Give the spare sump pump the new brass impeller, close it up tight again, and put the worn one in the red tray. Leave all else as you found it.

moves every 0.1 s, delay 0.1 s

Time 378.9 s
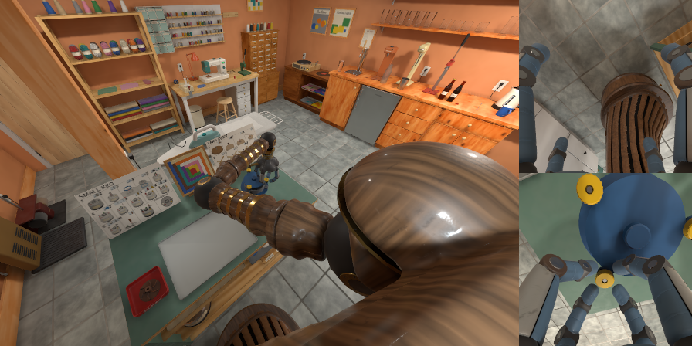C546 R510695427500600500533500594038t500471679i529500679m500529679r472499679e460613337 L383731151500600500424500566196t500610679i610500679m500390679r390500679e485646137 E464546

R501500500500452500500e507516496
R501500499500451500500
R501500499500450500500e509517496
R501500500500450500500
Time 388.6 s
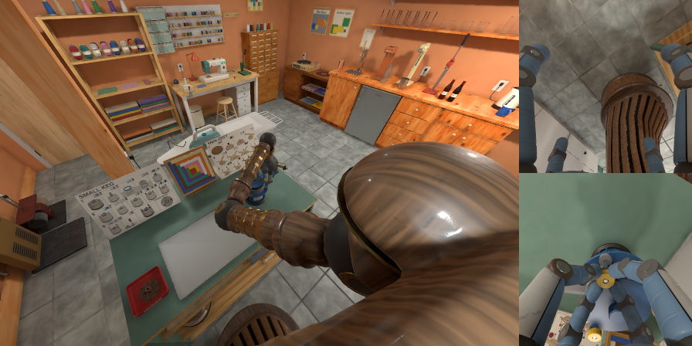C546 R510695427500600500402500480021t500480678i521499678m501520678r480501678e472636331 L383731151500600500424500566196t500610679i610500679m500390679r390500679e485646137 E464546

R501498499500550500500i482502490
R501498500500550500500e487479506
R501498500500551499500
R501498499500551499500e489480506
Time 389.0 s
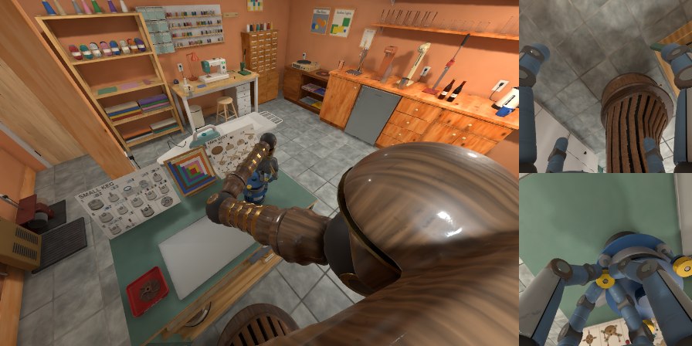C546 R510695427500600500416500554021t500480678i520499678m501520678r480501678e466627333 L383731151500600500424500566196t500610679i610500679m500390679r390500679e485646137 E464546

R501498499500550500500
R501498500500550500500e492480507
R501498500500550500500
R501498499500549500500
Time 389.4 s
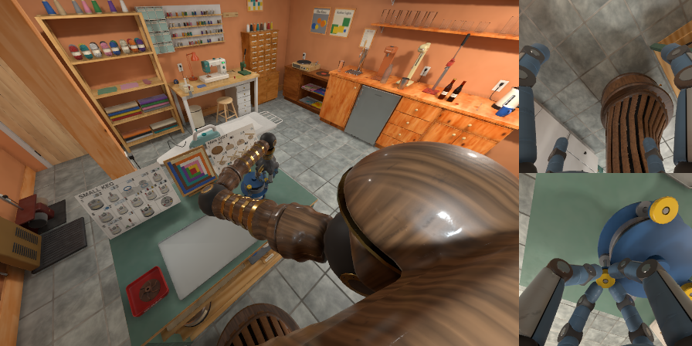C546 R510695427500600500478500597021t500480678i520499678m501520678r480500678e462618335 L383731151500600500424500566196t500610679i610500679m500390679r390500679e485646137 E464546

R501498499500548500500e494482506
R501498500500548500500
R501498499500548500500e495483506
R501498499500548500500
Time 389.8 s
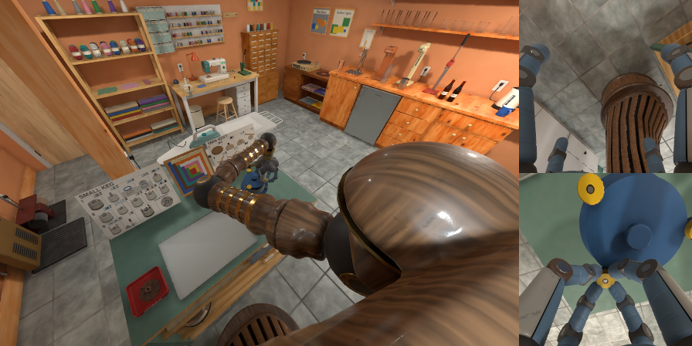C546 R510696427500600500550500587021t500480678i520499678m500520678r480500678e459611338 L383731151500600500424500566196t500610679i610500679m500390679r390500679e485646137 E464546

R501498500500548500500i482503490m497481489r518497490e497484506
R501498500500548500500
R501498499500548500500
R501498499500548500500e497485505
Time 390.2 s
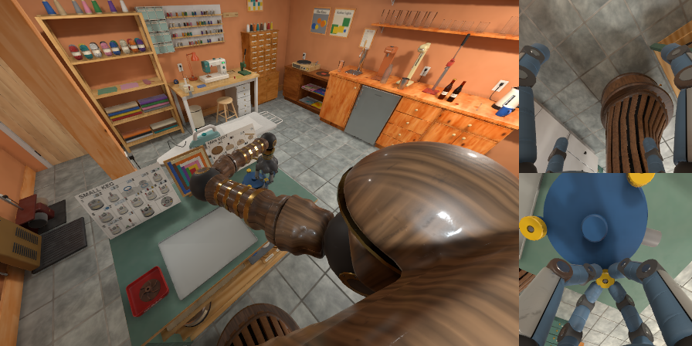C546 R510696427500600500595500531021t500480678i520499678m500520678r480500678e458605340 L383731151500600500424500566196t500610679i610500679m500390679r390500679e485646137 E464546

R501498499500548500500
R501498499500548500500
R501498499500542500500e499489504
R501498500500524500500
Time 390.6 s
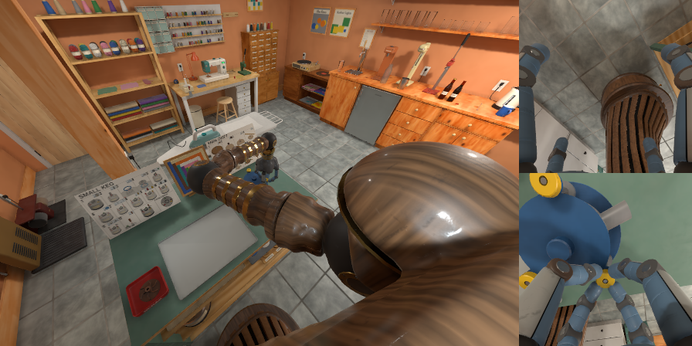C546 R510695427500600500591500459021t500480678i520499678m500520678r480500678e457599342 L383731151500600500424500566196t500610679i610500679m500390679r390500679e485646137 E464546

hold
Rt500511495i485503492m497483491r516497492
Rt500512494i483503491m497481490r518497490
Rt500508496i488502494m498487494r512498494
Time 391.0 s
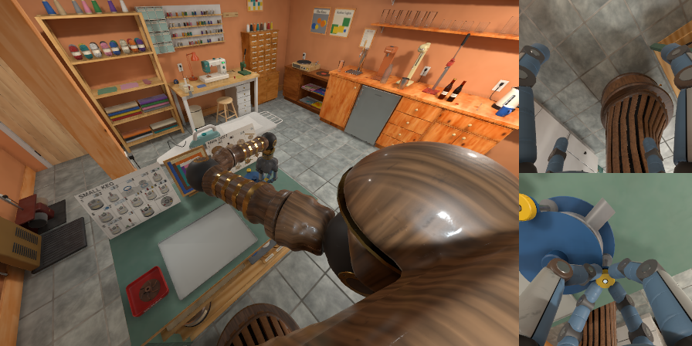C546 R510695427500600500581500441021t500480678i520499678m500520678r480500678e457597343 L383731151500600500424500566196t500610679i610500679m500390679r390500679e485646137 E464546

Rt500502499i497500499m500497499r503500499
Rt500499500i501500500m500500499r499500500
Rt500498499i501500499m500501499
R501499499t500498499i502500499m500501499r499500499
Rt500498499i502500499m500502499r498500499
Rt500495500i505500500m500506500r495500499
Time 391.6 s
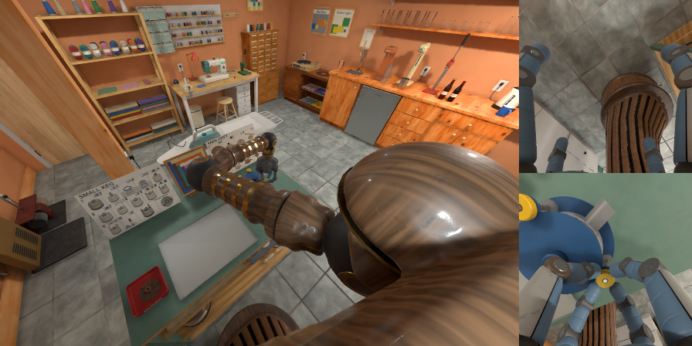C546 R510695427500600500581500441026t500477678i522499678m500522678r477500678e457597343 L383731151500600500424500566196t500610679i610500679m500390679r390500679e485646137 E464546

Rt500495501i505501501r495500500
hold
Ri503501501m500502501
Rr499500501
hold
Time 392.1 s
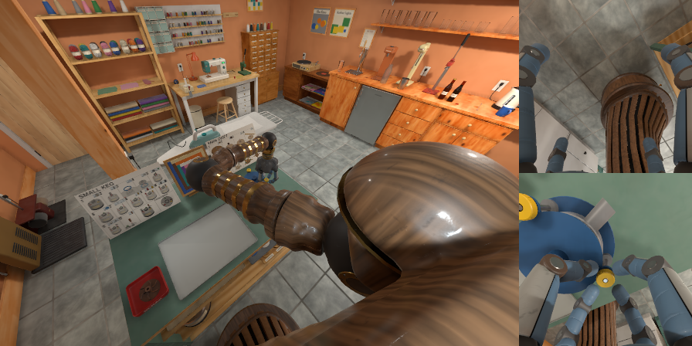C546 R510695427500600500581500441037t500472678i528500678m500528679r472500678e457597343 L383731151500600500424500566196t500610679i610500679m500390679r390500679e485646137 E464546

R501498500500497500500
R501493500500488500500
R501488499500477500500
R501482499500465500500e497498497
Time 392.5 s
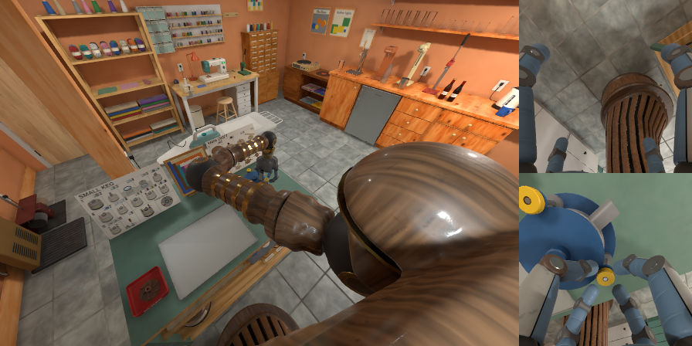C546 R510693427500600500588500452037t500472679i528500679m500529679r472500679e457597343 L383731151500600500424500566196t500610679i610500679m500390679r390500679e485646137 E464546

R500479500500457500500e497497497
R495479504500453500500e498500497
R491483507500450500500e499503497
R489488509500449500500e501505499
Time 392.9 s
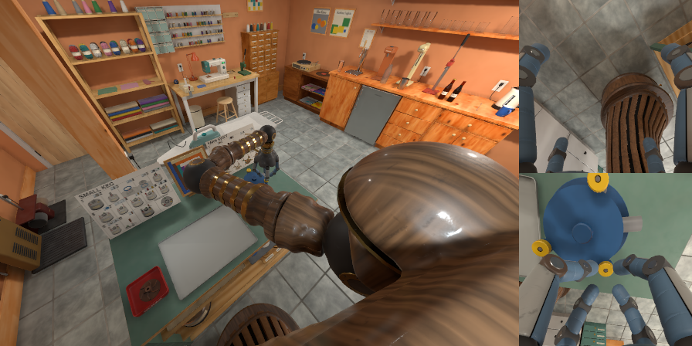C546 R508685429500600500599500516037t500472679i528500679m500529679r472500679e455597341 L383731151500600500424500566196t500610679i610500679m500390679r390500679e485646137 E464546

R488493510500450500500e503507501
R486497511500450501500e504507502
R483499513499450501500e505508502
R482499514500450500500e506508504
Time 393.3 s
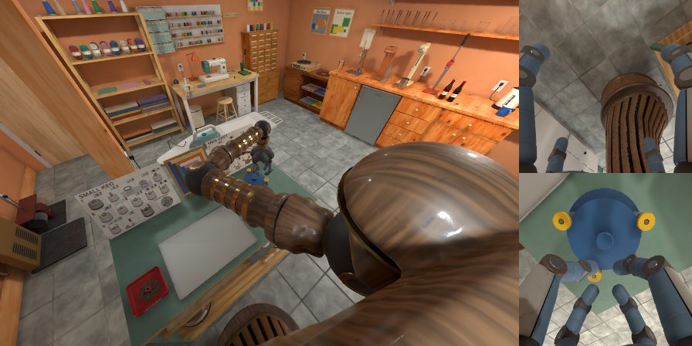C546 R502682433500600500559500581037t500472679i528500679m500529679r472500679e456599341 L383731151500600500425500566196t500610679i610500679m500390679r390500679e485646137 E464546

R481499514500450500500e506508503
R480499515500450501500e506506503
R481500515500450501500e507507504
R482500514501450501500e507507505
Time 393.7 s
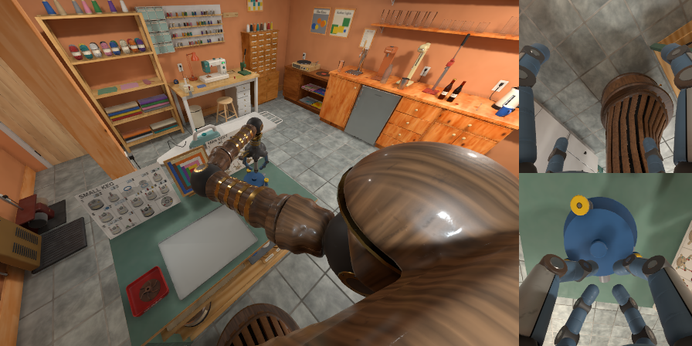C546 R493682440500600499486501599037t500472679i528500679m500529679r472500679e459603342 L383731151500600500424500566196t500610679i610500679m500390679r390500679e485646137 E464546

R484501512501450501500e507507505
R486503511500450500500e508508505
R488506509500450500500e509509505
R490511508500450501500e510511504
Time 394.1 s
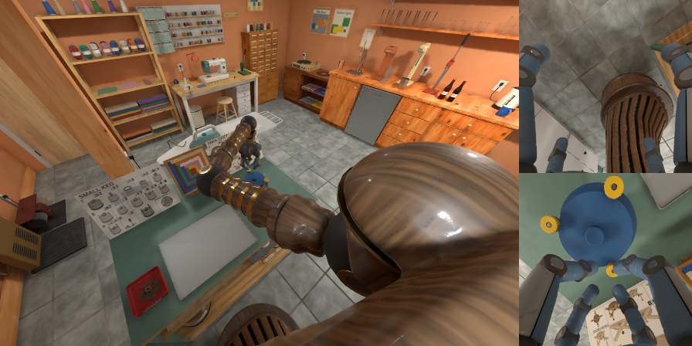C546 R486683446501600499421501561037t500472679i528500679m500529679r472500679e462606344 L383731151500600500424500566196t500610679i610500679m500390679r390500679e485646137 E464546

R492517506501450501500e510514503
R496521503501450501500e510517500
R500521500500451501500e510517498
R502515499500457501500
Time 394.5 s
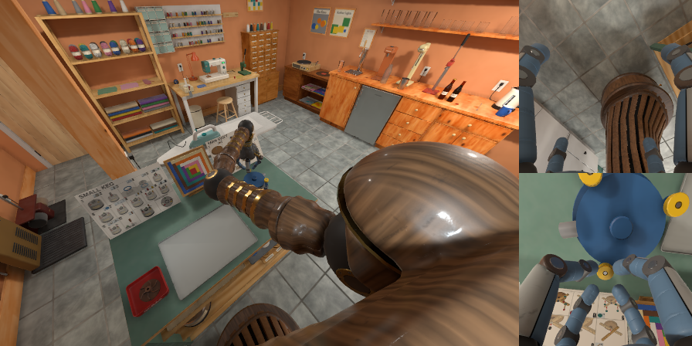C546 R482691448501600500401500489037t500472679i528500679m500529679r472500679e466612345 L383731151500600500424500566196t500610679i610500679m500390679r390500679e485646137 E464546

R501508500501464501500t500503500i497500500m500496500r504500500
R501503500501473500500t500508500i492500500m500491500r509500500
R501502499500483500500t500502500i498500499m500498499r502500499
R501500499500492501500t500504498i493500497m500493497r507500497
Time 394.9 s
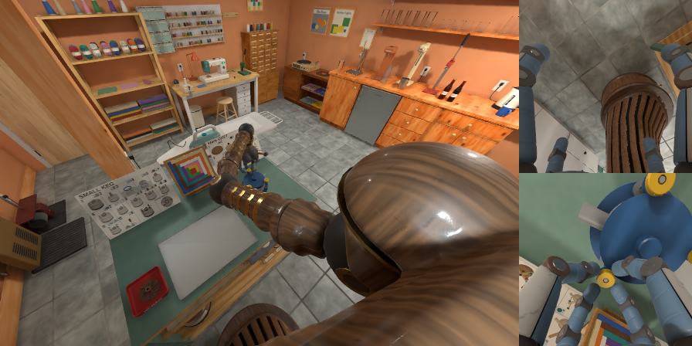C546 R482695448501600500418500443028t500477679i524500679m500524679r476500679e470618345 L383731151500600500424500566196t500610679i610500679m500390679r390500679e485646137 E464546

Rt500508496i488500494m500488494r512500494
Rt500511495i485500493m500485493r516500493
R501499499i487500494
hold
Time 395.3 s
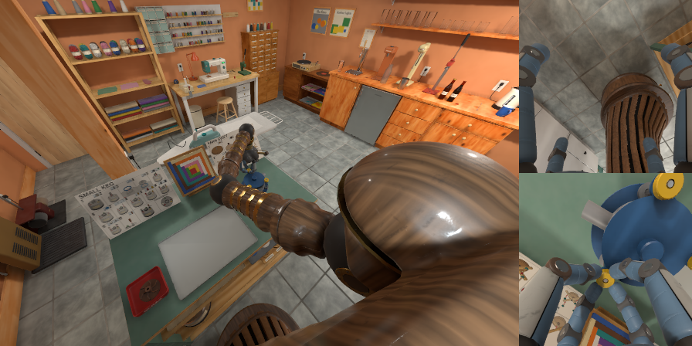C546 R483695448500600500420500440022t500479677i521500677m500521677r480500678e470618345 L383731151500600500424500566196t500610679i610500679m500390679r390500679e485646137 E464546

hold
Rt500508496
R501500499
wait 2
R501500499500520500500t500510495i485500492m500485492r516500491e496493501
R501500499500541500500t500512494i482500491m500482491r518500490
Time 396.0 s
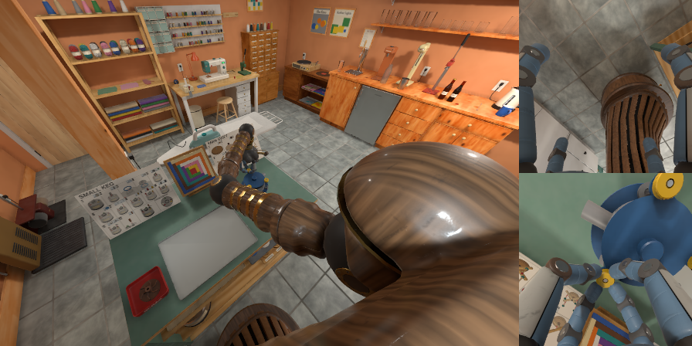C546 R482695448500600500420500440022t500479677i521500677m500520677r480500678e470618345 L383731151500600500424500566196t500610679i610500679m500390679r390500679e485646137 E464546

R501500499500548500500m500482490r519500489
R501500499500548500500e496490503
R501500499500548500500m501482490
R501500499500548500500e496489503
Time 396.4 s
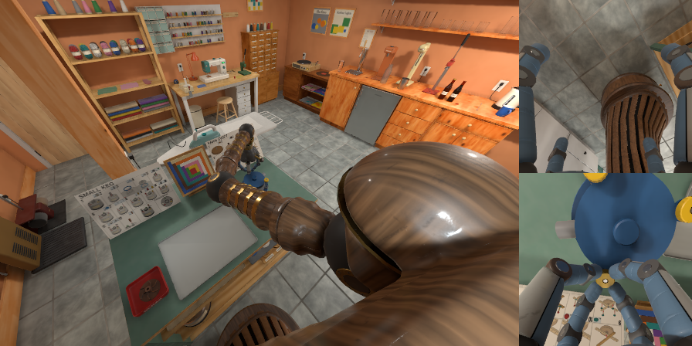C546 R483695448500600500400500502021t500480677i520500677m499520677r480500678e468614345 L383731151500600500424500566196t500610679i610500679m500390679r390500679e485646137 E464546

R501500499500548500500
R501499499499548500500
R501499499499548500500e498490503
R501500499500549500500
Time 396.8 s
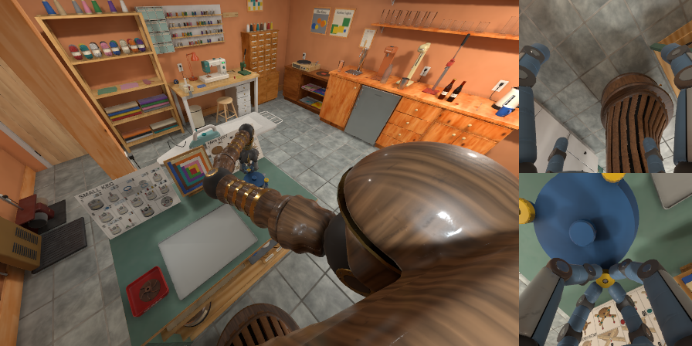C546 R483695448500600500427500569021t500480677i520500677m499520678r480500678e466610346 L383731151500600500424500566196t500610679i610500679m500390679r390500679e485646137 E464546

R501500499500549500500
R501500499500548500500e498491503
R501500499500548500500
R501499499500548500500
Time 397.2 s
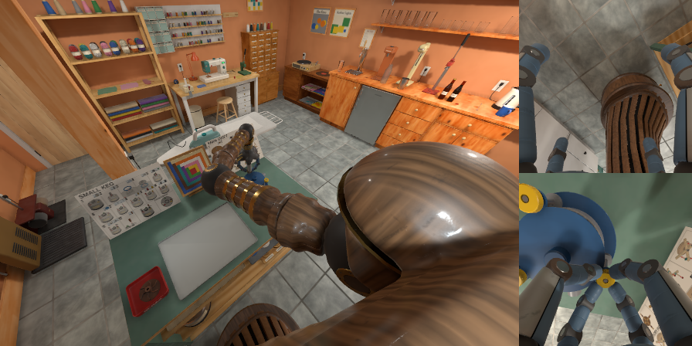C546 R483695448500600500493500600021t500480677i520500677m500520677r480500678e465606347 L383731151500600500424500566196t500610679i610500679m500390679r390500679e485646137 E464546

R501500499500548500500e499493502
R501500499500548500500
R501499499500548500500
R501500499500548500500e500494503
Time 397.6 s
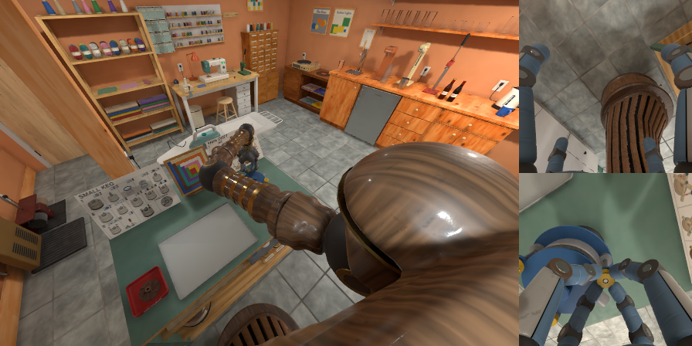C546 R483695448500600500562500579021t500480677i520500677m500520678r480500678e464603348 L383731151500600500424500566196t500610679i610500679m500390679r390500679e485646137 E464546

R501500499500548500500
R501500499500548500500e499492501
R500500499500548500500
R501499499500548500500
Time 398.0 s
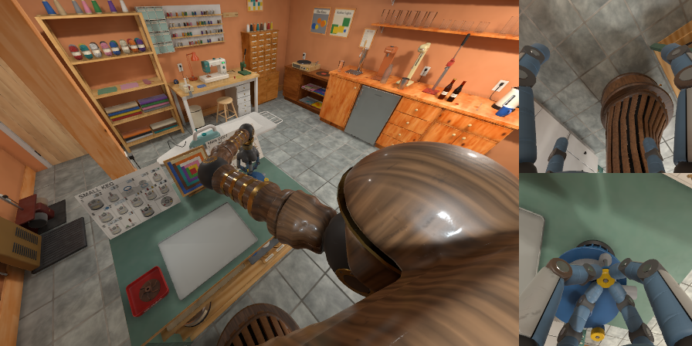C546 R483695448500600500599500517021t500480677i521500678m500520677r480500677e463600348 L383731151500600500424500566196t500610679i610500679m500390679r390500679e485646137 E464546

R501499499500548500500e500495502
R501500499500548500500
R501500499500547500500
R501499499500532500500i481501489m499482490r518500490e500497502
